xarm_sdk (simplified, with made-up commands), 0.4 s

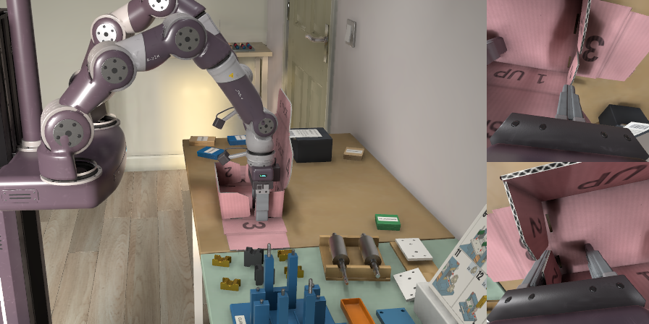R 483 -92 15, 0 0 -100, -2 100 0, 64. L 513 97 88, 32 0 -95, 0 100 0, 0. Base. Camera 327 -1466 646, 8 94 -34, 100 -8 1
right.set_servo_cartesian([482.8, -92.1, 15.2, -179.9, 0.2, -178.7])
right.set_gripper_position(580)
left.set_servo_cartesian([512.5, 96.9, 87.5, -179.9, 18.4, -179.9])
left.set_gripper_position(0)
base.move(0.0, 0.0, 0.0)

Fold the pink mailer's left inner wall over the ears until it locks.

right.set_servo_cartesian([484.3, -112.1, 15.7, -179.7, 0.0, -178.6])
right.set_gripper_position(56)
left.set_servo_cartesian([513.6, 97.1, 79.8, -180.0, 18.2, -179.8])
